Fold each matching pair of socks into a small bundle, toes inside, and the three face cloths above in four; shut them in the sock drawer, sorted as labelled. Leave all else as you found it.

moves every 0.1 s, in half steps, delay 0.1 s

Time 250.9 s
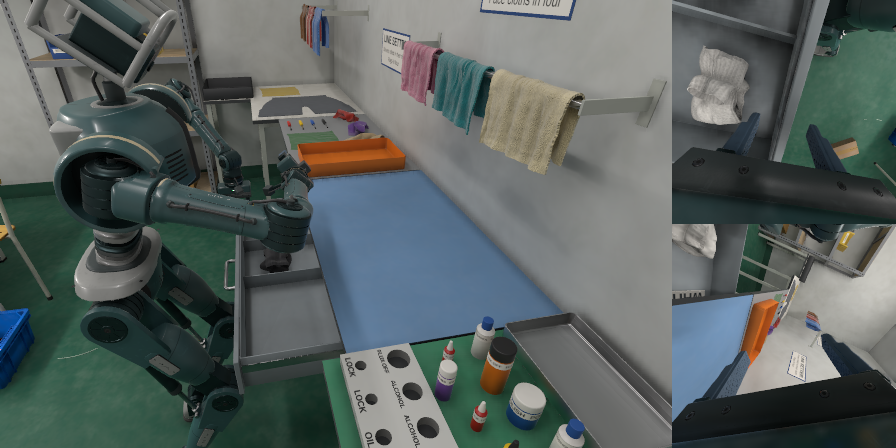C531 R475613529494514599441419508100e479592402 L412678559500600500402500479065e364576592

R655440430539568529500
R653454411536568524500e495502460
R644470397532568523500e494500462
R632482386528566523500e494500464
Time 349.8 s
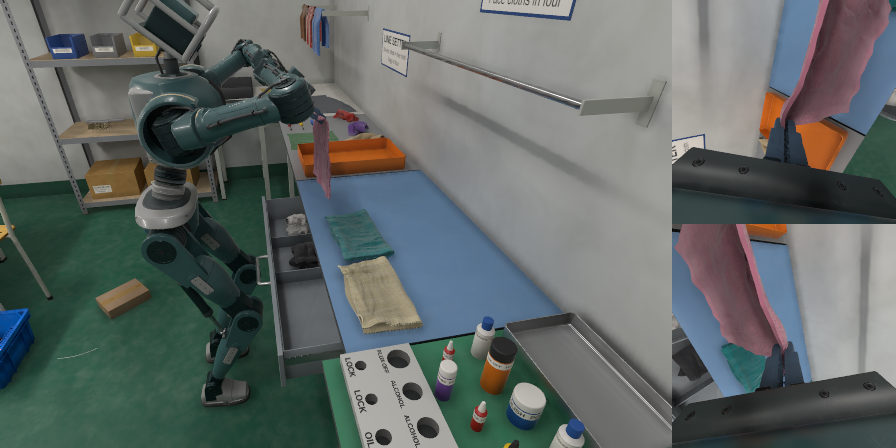C531 R493585549572567516565426515004e479552470 L481586599572567516434574485003e414552660

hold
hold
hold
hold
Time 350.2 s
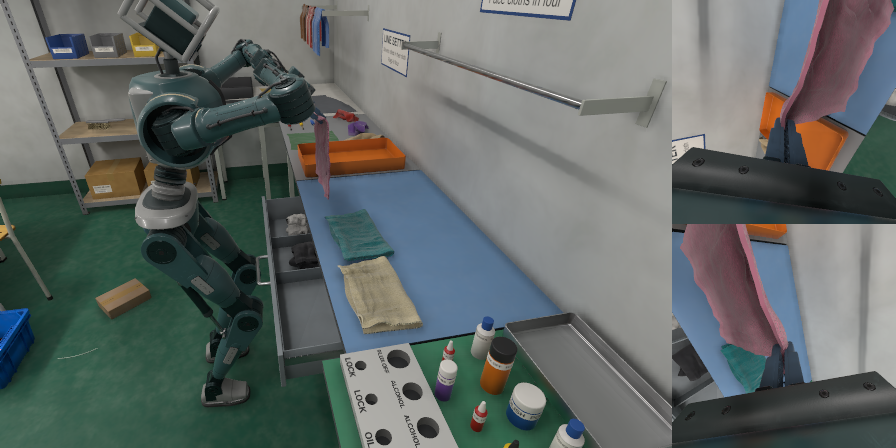C531 R493585549572567516565426515004e479552470 L481586599572567516434574485003e414552660

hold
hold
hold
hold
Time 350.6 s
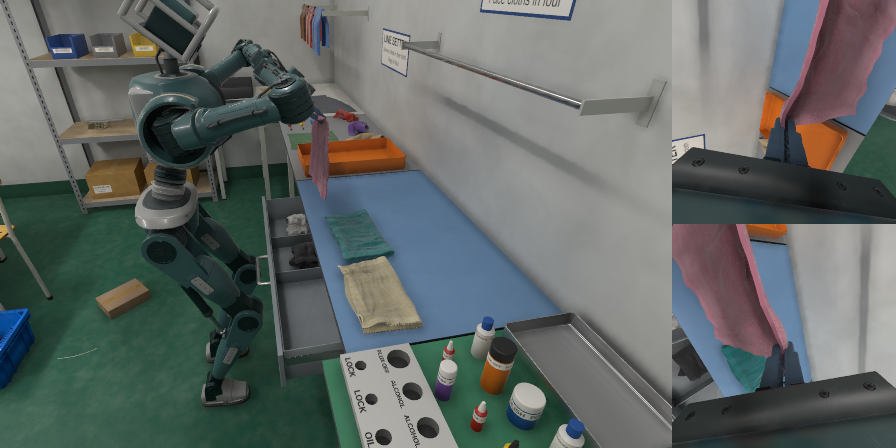C531 R493585549572567516565426515004e479552470 L481586599572567516434574485003e414552660

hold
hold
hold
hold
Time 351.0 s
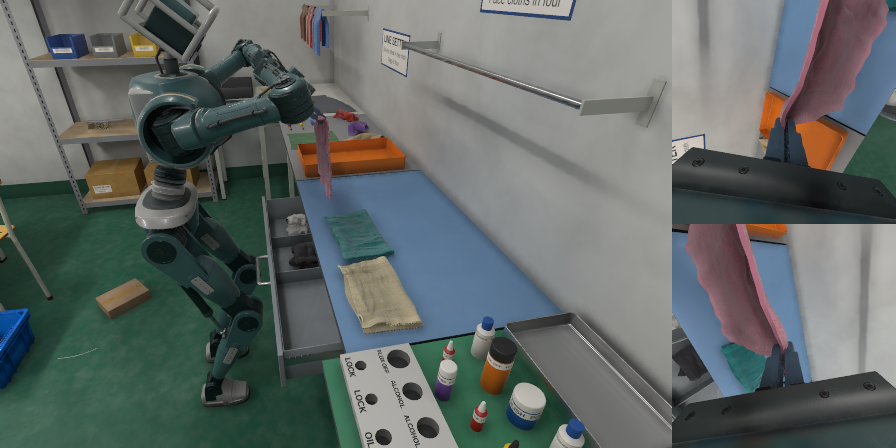C531 R493585549572567516565426515004e479552470 L481586599572567516434574485003e414552660

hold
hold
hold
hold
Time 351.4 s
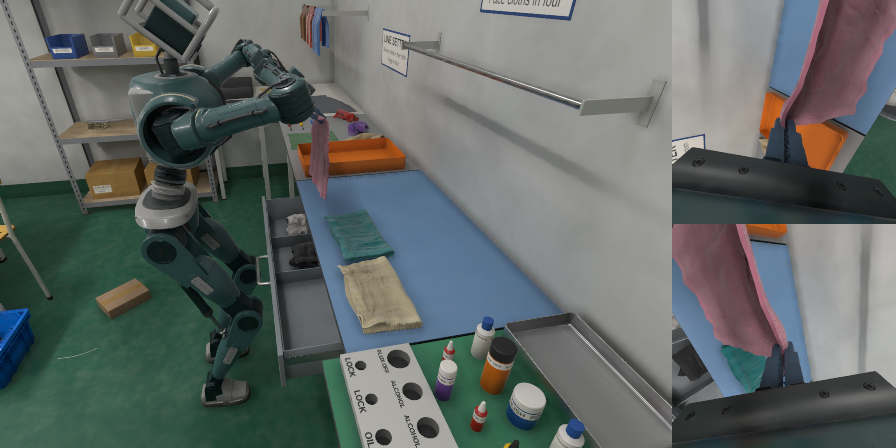C531 R493585549572567516565426515004e479552470 L481586599572567516434574485003e414552660

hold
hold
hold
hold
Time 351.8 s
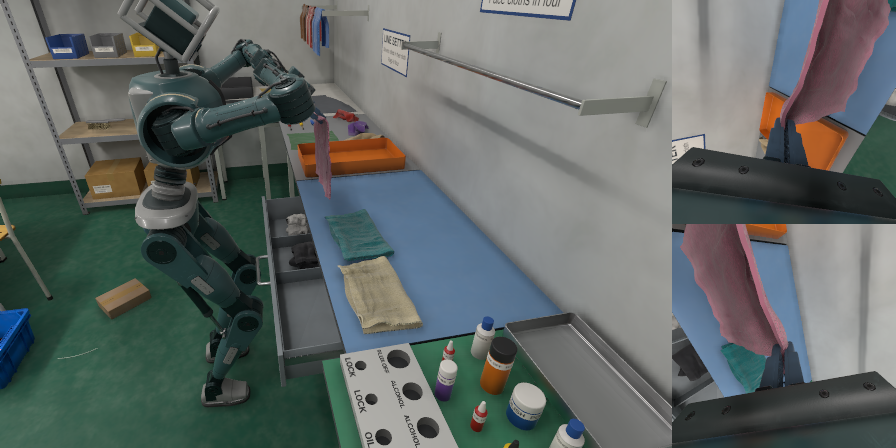C531 R493585549572567516565426515004e479552470 L481586599572567516434574485003e414552660

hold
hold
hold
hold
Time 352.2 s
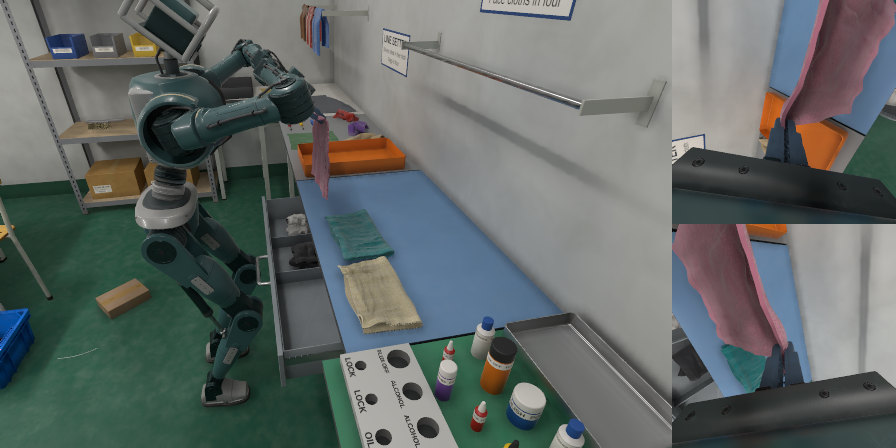C531 R493585549572567516565426515004e479552470 L481586599572567516434574485003e414552660

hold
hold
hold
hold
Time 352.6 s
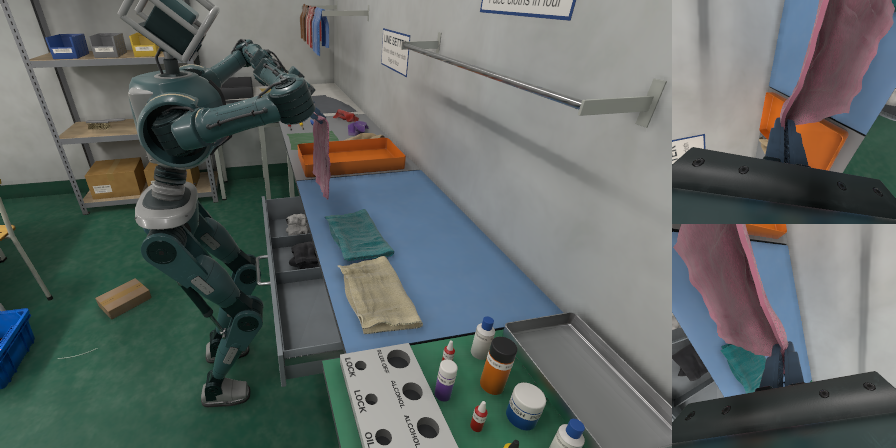C531 R493585549572567516565426515004e479552470 L481586599572567516434574485003e414552660

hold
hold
R492508500 L492508500
R484516501 L484516501
